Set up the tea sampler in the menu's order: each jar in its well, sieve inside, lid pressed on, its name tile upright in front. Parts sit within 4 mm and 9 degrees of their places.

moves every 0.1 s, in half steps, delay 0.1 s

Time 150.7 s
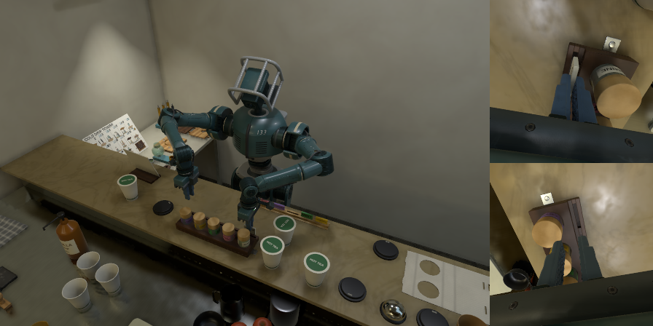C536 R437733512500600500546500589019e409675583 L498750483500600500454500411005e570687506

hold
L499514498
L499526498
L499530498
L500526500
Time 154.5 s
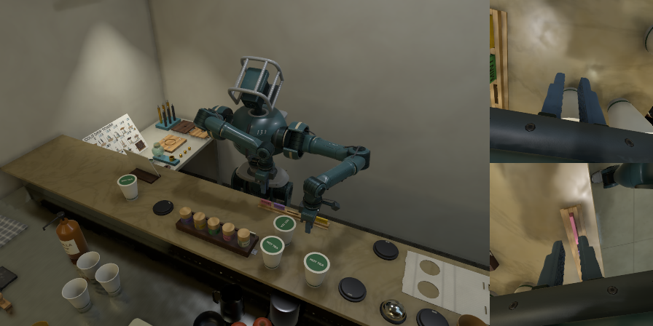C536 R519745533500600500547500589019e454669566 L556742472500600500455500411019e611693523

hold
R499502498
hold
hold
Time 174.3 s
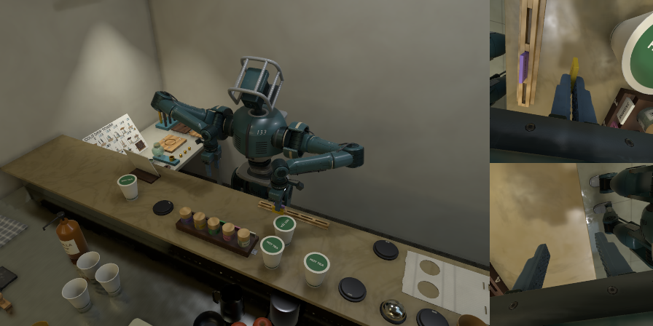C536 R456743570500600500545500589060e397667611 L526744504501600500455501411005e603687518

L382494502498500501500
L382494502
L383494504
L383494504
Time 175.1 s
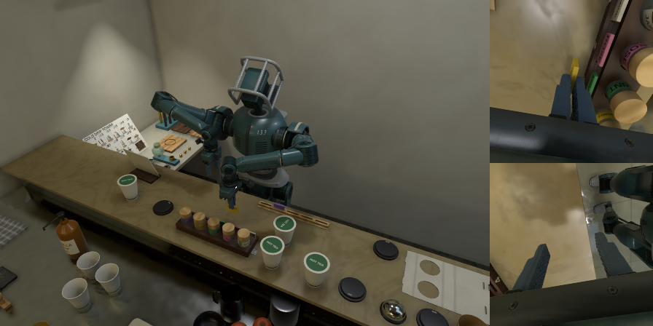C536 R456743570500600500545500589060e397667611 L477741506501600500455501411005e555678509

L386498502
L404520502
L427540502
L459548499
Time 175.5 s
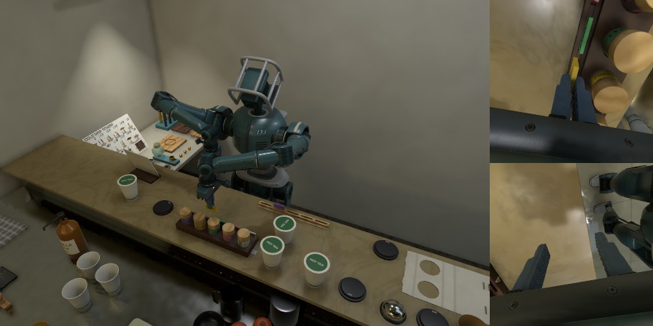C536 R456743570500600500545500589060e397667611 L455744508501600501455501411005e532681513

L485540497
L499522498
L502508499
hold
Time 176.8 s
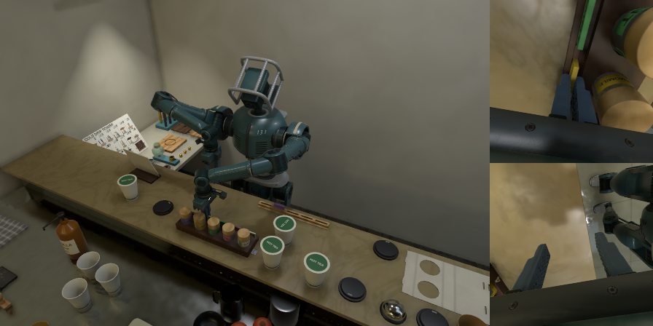C536 R456743570500600500545500589060e396667611 L452758507500600500453500412005e526690513

hold
hold
L500502500500500500510
L499500498500500500508
hold
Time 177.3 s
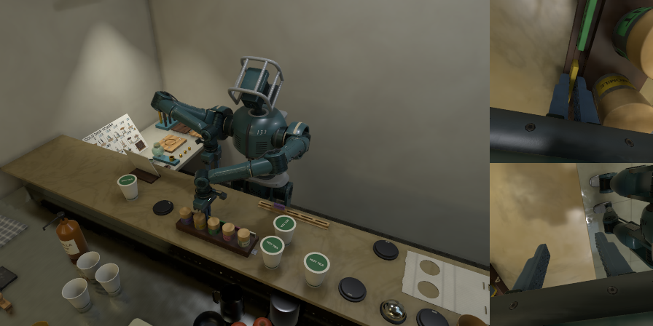C536 R456743570500600500545500589060e396667611 L452758508500600500453500412012e526690513

hold
hold
hold
L501488502
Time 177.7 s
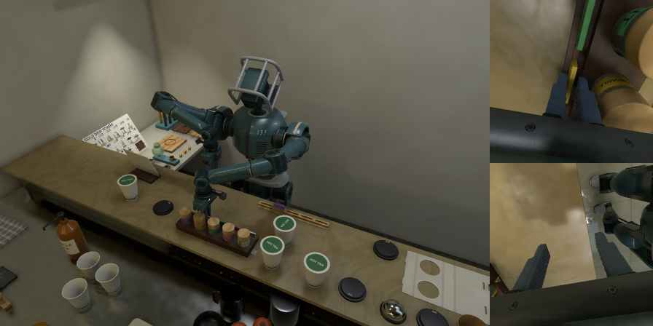C536 R456743570500600500545500589060e396667611 L452758507500600500453500412013e526690513

L501466502
L517446502
L543434509e546452494
L574442516500500500506e572448487
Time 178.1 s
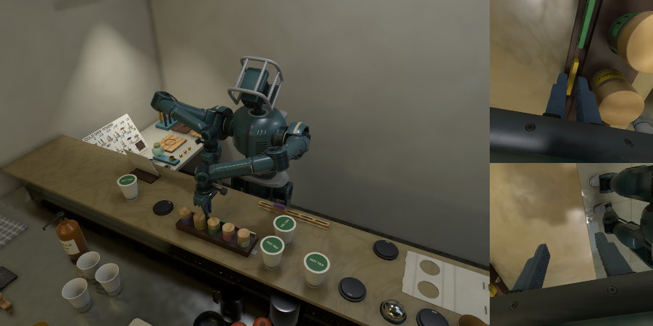C536 R456743570500600500545500589060e396667611 L454750508500600500453500412013e528687513

L596464520
L606484522
L609490523
L609492523
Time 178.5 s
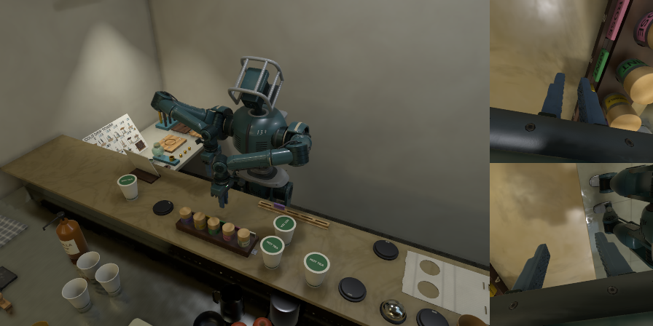C536 R456743570500600500545500589060e396667611 L473743512499600499453499412019e546678510

L609490525
L609490525e606490508
L609490523
L609492523
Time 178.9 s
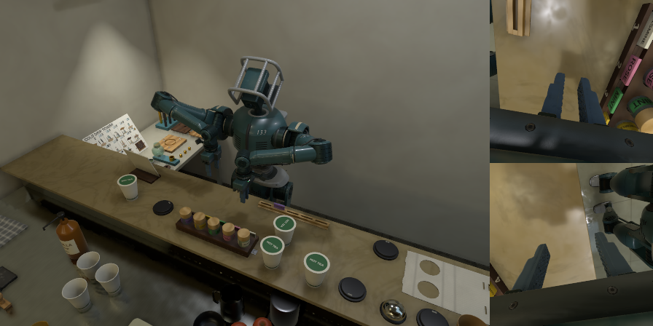C536 R456743570500600500545500589060e396667611 L496741517499600499453499412019e568676510

L609492523
L611492524
L609492525
L597506522e595534541
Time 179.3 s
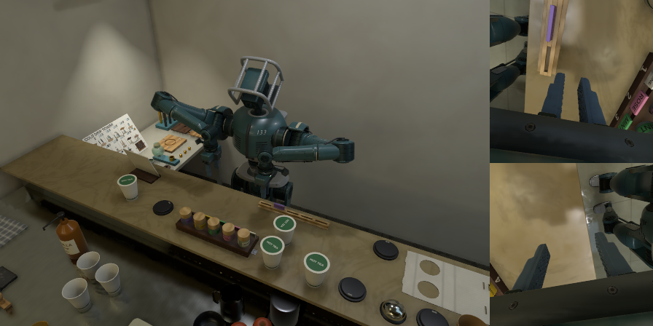C536 R456743570500600500545500589060e396667611 L519739521499600499453499412019e591679515

L576530517
L550544510
L524542503
L507528501
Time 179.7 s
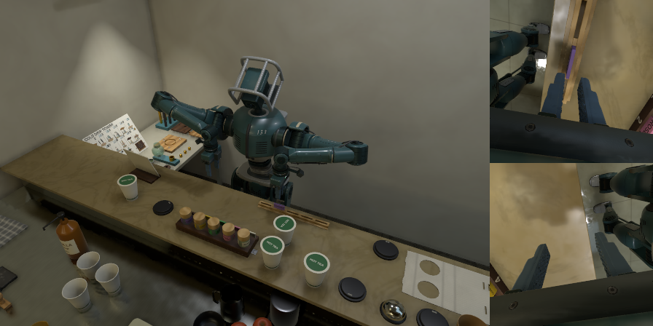C536 R456743570500600500545500589060e396667611 L533745524500600499453499412019e607687522

L500514500
hold
hold
hold
L499514498500498500500
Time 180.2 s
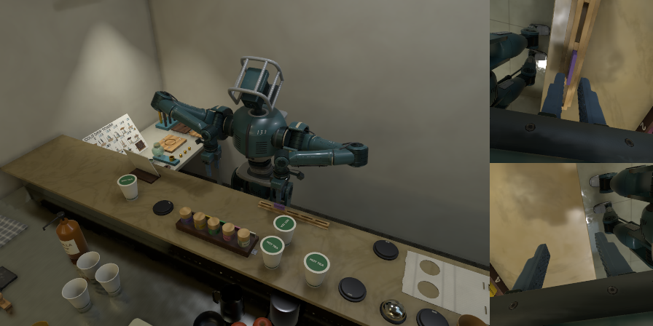C536 R456743570500600500545500589060e396667611 L533748525500600500453500412019e608688522

L499530498
L500544500502498499500
L501546502
L499538503
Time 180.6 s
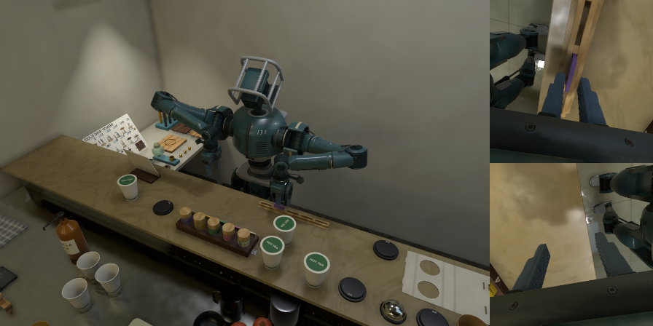C536 R456743570500600500545500589060e396667611 L533755524500600500454501411019e607690521

L500526500
L500512500
L500504500
hold
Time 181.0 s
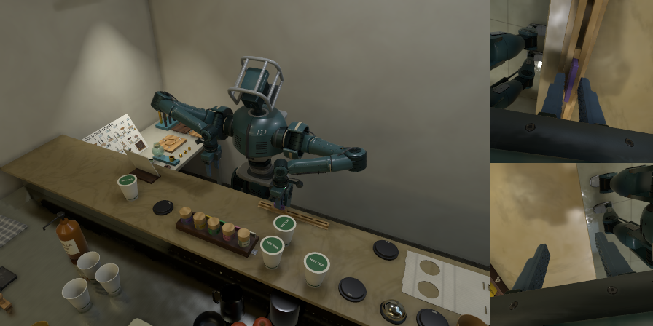C536 R456743570500600500545500589060e396667611 L533759524500600500454501411019e607692519

L500500500500500500481
hold
hold
hold
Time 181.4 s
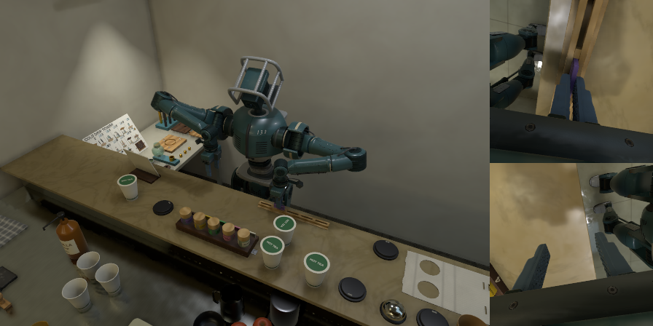C536 R456743570500600500545500589060e396667611 L533759524500600500454500411005e607692519

hold
hold
L500478500e503486505
L495454498e498476505
L469438496e473460491
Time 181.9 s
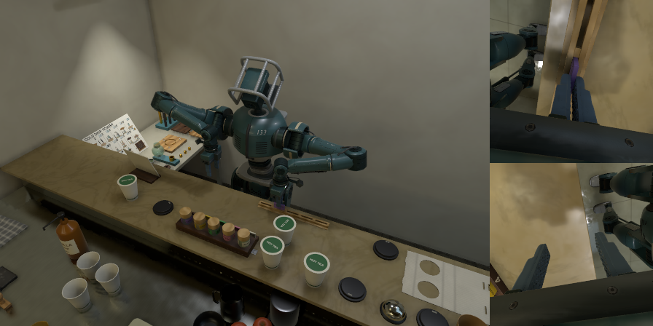C536 R456743570500600500545500589060e396667611 L533756524500600500454500411005e607691520

L438438494
L410456490
L395478489
L389492490
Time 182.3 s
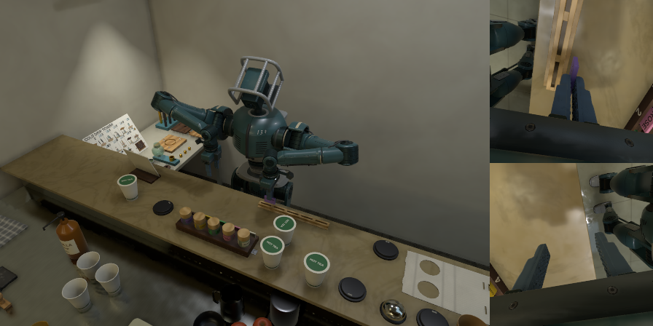C536 R456743570500600500545500589060e397667611 L519746523501600501454501411005e596682516

L386494489e382472476
L386492489e386476484
L387492486
L388494488
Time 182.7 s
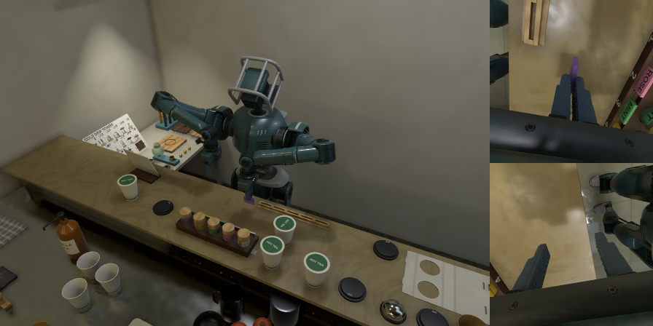C536 R456743570500600500545500589060e397667611 L495744521501600501454501411005e571676510

L388494488498500501500
L388492488
L387492486
L385492487
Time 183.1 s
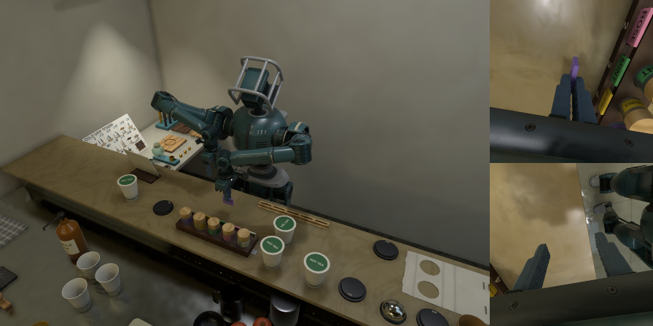C536 R456743570500600500545500589060e397667611 L472742519501600501454501411005e548676510

L387494486e396512534
L387494486
L392498486
L409520489
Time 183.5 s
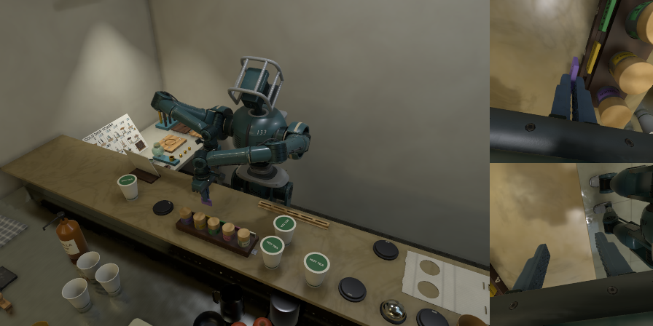C536 R456743570500600500545500589060e397667611 L448741517501600501454501411005e526680517

L432542490
L463546490
L487538493
L498522496
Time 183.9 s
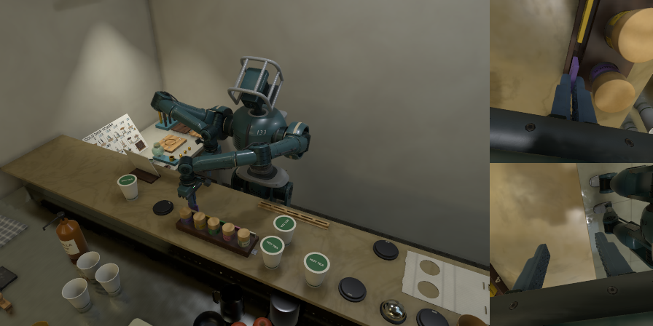C536 R456743570500600500545500589060e397667611 L436748516501600501454501411005e511688524

hold
hold
L502500499
L502502499
L502514499
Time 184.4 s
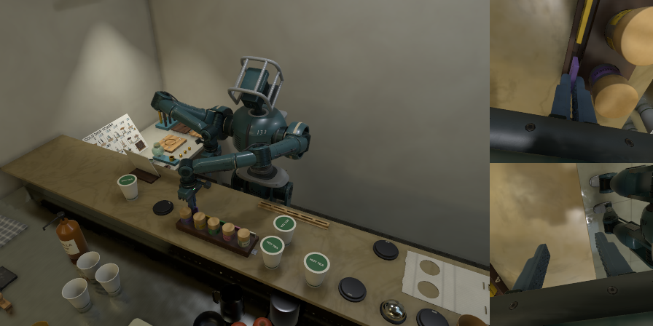C536 R456743570500600500545500589060e396667611 L436750516500600500454501411005e511689524

L501526502
L501530502
L500526500
L500522500
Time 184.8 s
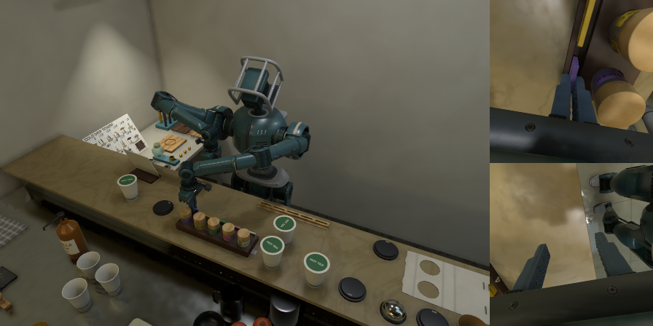C536 R456743570500600500545500589060e396667611 L436754516501600500454501411005e511691523

L500520500
L500512500
hold
hold
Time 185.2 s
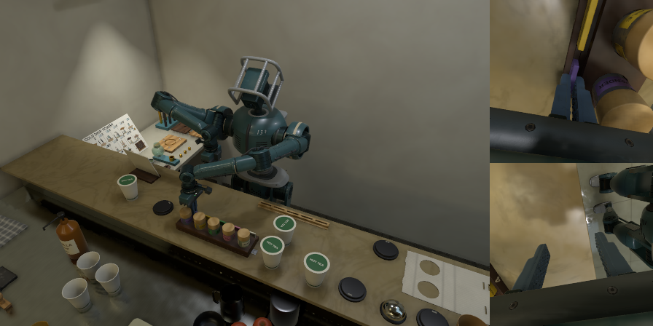C536 R456743570500600500545500589060e396667611 L436758516500600500454500411005e511693523

L500502500500500500510
L500500500500500500508
hold
L500494500
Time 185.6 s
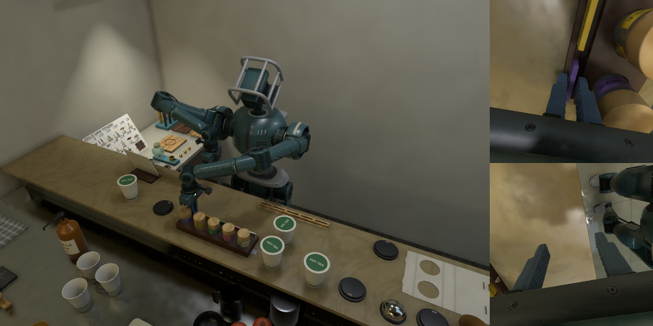C536 R456743570500600500545500589060e396667611 L436758516501600500454500411013e511693523

L500476500
L504454498
L524434494
L552426491500500500540
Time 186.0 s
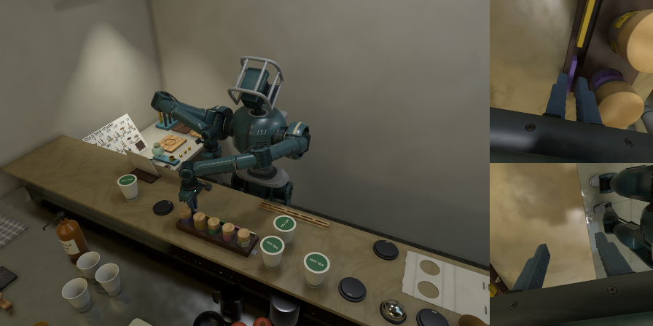C536 R456743570500600500545500589060e396667611 L437752516500600500454500411013e511691523

L579436486500500500540
L597454484500500500540
L604466483500500500540e603458465
L604468483502500499538
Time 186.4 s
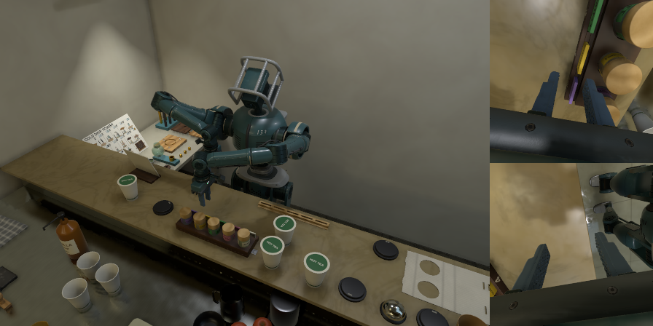C536 R456743570500600500545500589060e396667611 L454740513500600500454499411037e526681516

L604468484502500499500
L605468482
L605468482
L605468482
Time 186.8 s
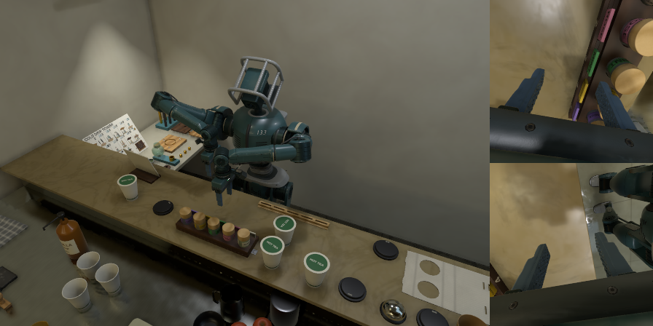C536 R456743570500600500545500589060e396667611 L475733509499600500454499411070e548675511

L604468483e601488504
L604466483
L604466483
L604468483
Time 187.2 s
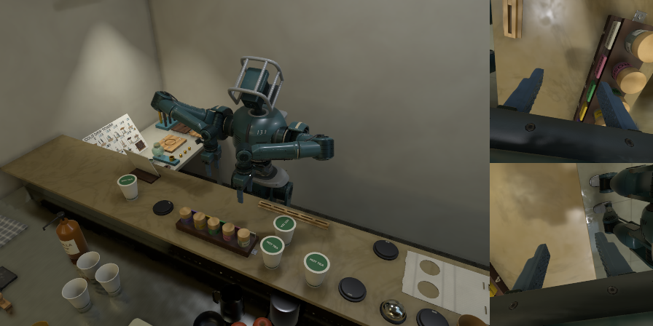C536 R456743570500600500545500589060e396667611 L497726505499600500454499411070e570673511

L603468481
L601474482
L587498485e575520522
L566526488
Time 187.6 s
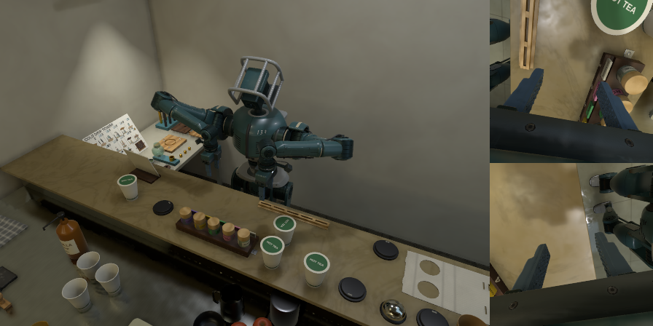C536 R456743570500600500545500589060e396667611 L518720501499600500454499411070e589676515

L537538494
L512534498
L500520500
hold
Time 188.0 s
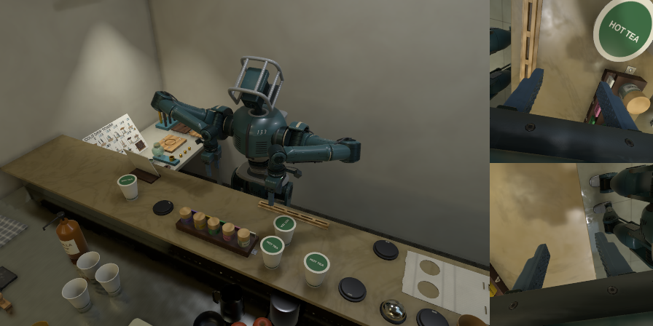C536 R456743570500600500545500589060e396667611 L525727500500600500454500411070e598680517

hold
hold
L496476497500502500460
L487452496500504500460
L454450490500514500460
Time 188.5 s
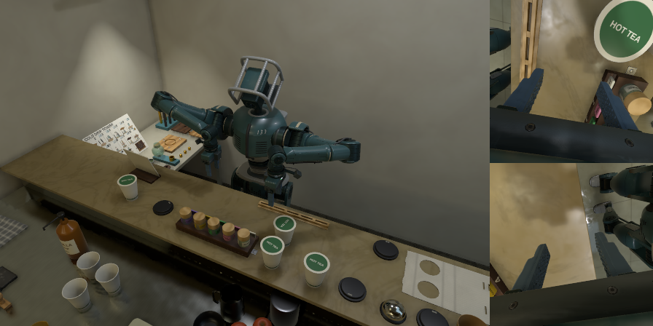C536 R456743570500600500545500589060e396667611 L525726500500600500454500411069e597680517

L420466485500524500462e422466480
L397494479500532500500e401474474
L389516476500534500500e396488473
L389530476500536500500e392502475
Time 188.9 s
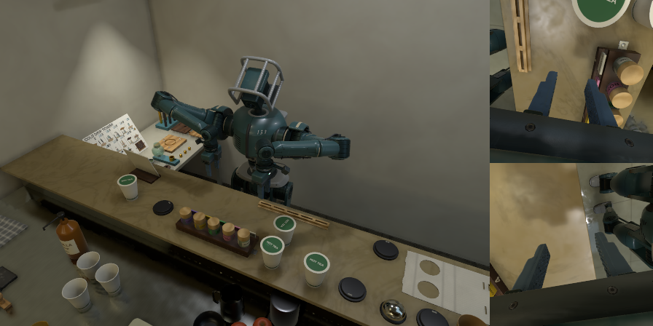C536 R456743570500600500545500589060e397667611 L511718497500600500441500419033e583674514

L389532476499536503500e392508479
L389532476499536503500
L387530477499536503500
L386532476500536500500
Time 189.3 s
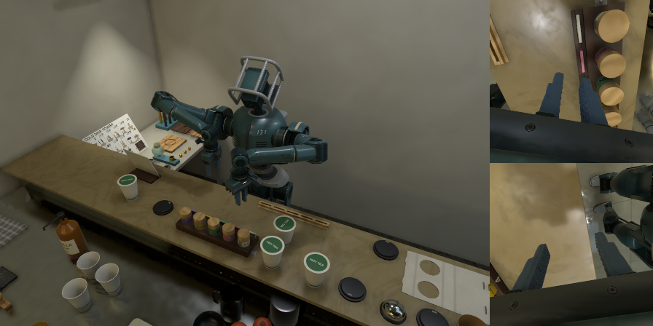C536 R456743570500600500545500589060e397667611 L487724493500600500423500437022e561675509

L391536475498534501500
L411550481498528501500
L436562486498520501500
L466558491498512501500
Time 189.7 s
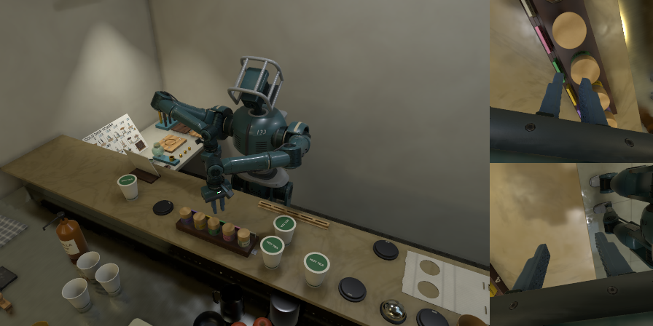C536 R456743570500600500545500589060e397667611 L466732489500600500410501457022e538682511

L488544495
L499522498
hold
L500500500
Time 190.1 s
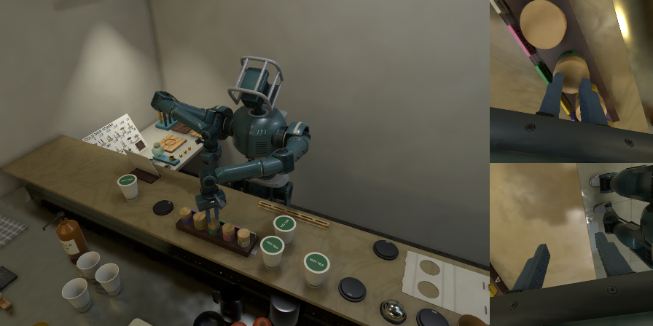C536 R456743570500600500545500589060e396667611 L461741487500600500408500462022e533687511

L500500500
L500502500
L500508500
L498516501
L498522501
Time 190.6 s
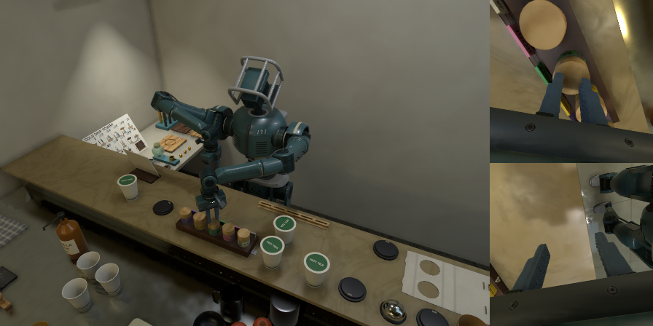C536 R456743570500600500545500589060e396667611 L461742487500600499408500461022e533688510

L500522500
L501528502502500499500
L500536500
L500542500
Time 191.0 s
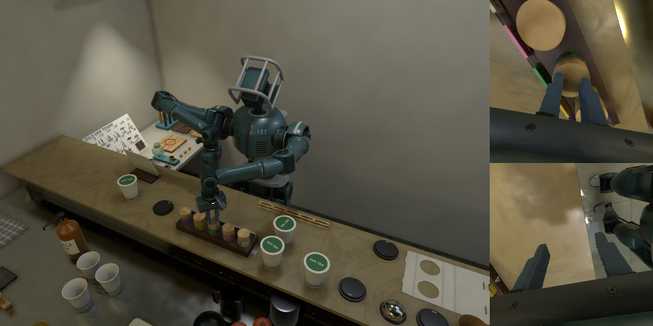C536 R456742570500600500545500589060e396667611 L461743487499600499408499461022e533688510

L500546500
L500550500
L500554500
L500556500
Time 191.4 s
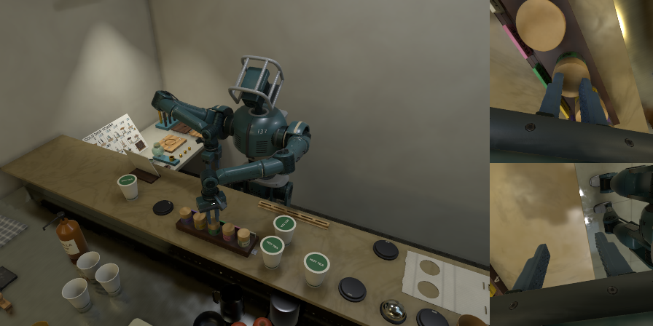C536 R457743571500600500545500589060e396667611 L461744487499600498408498461022e533689510

L500558500
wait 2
L500528500
L500500500
L500476500
L508450503e508468507
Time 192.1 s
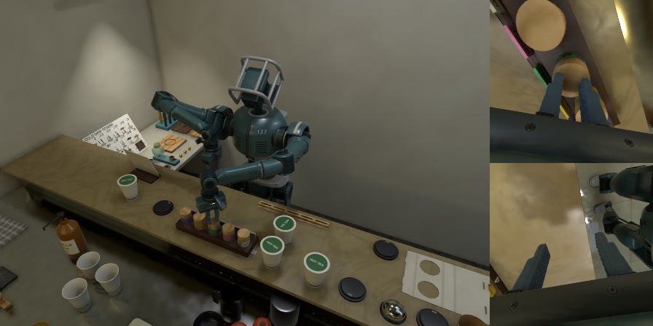C536 R456743570500600500545500589060e396667611 L461744487500600500408500461022e533689510

L537434510
L568436514500500500540
L594458517501500502540
L609480520501500502540
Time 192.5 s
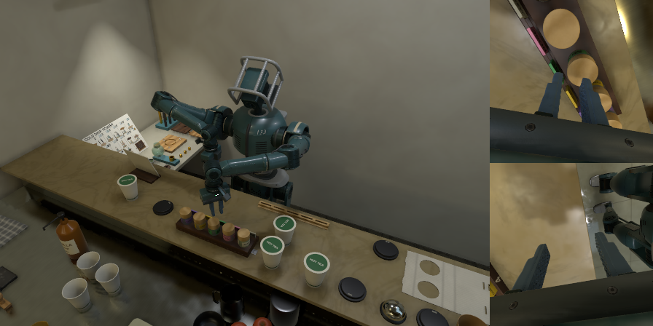C536 R456743570500600500545500589060e396667611 L468732489500600500408500461028e540681510

L617492525502500499533
L615494526
L615494526
L616494524e615502517
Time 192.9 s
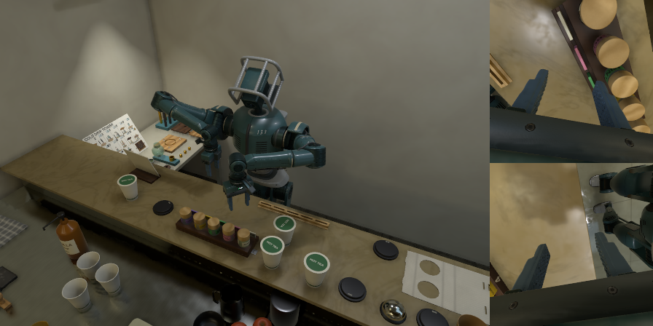C536 R456743570500600500545500589060e396667611 L491729494500600500408499461064e565679508

L617494523e612506525
L613498523
L597518522
L574540516
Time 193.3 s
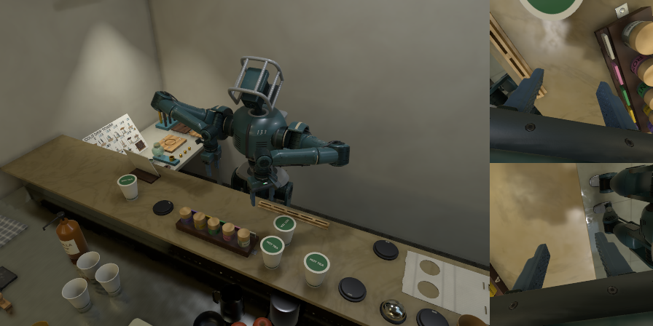C536 R456743570500600500545500589060e396667611 L514728498500600500408499461070e588681513

L540548508
L515540503
L503522501
L500510500
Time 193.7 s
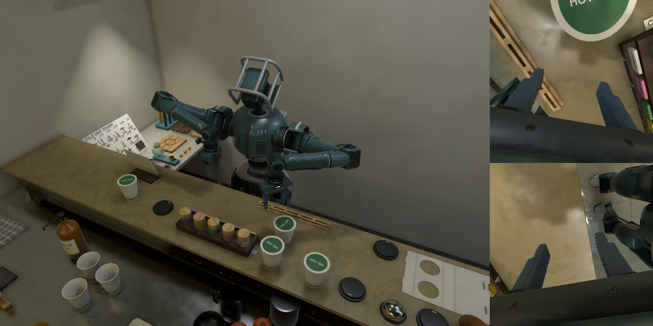C536 R456743570500600500545500589060e396667611 L524736500500600500408500461070e598687515

hold
hold
hold
hold
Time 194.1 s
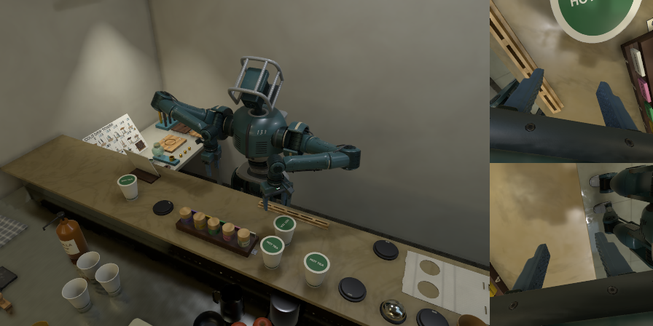C536 R456743570500600500545500589060e396667611 L525737500500600500408500461070e598687515

hold
hold
hold
hold
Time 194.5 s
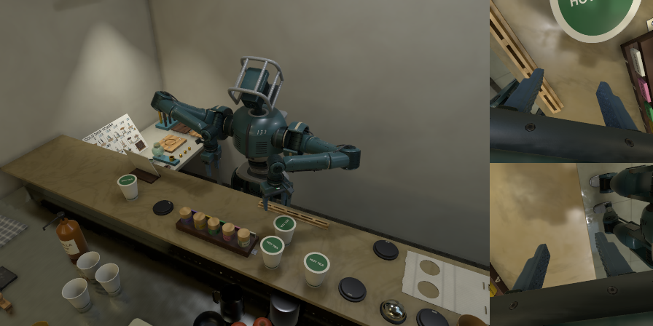C536 R456743570500600500545500589060e396667611 L525737500500600500408500461070e598687515

hold
hold
hold
hold
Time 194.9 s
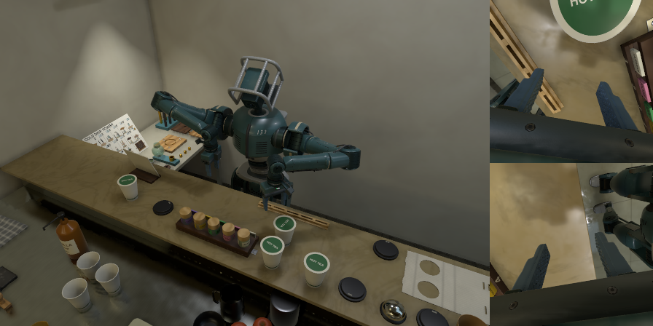C536 R456743570500600500545500589060e396667611 L525737500500600500408500461070e598687515

done
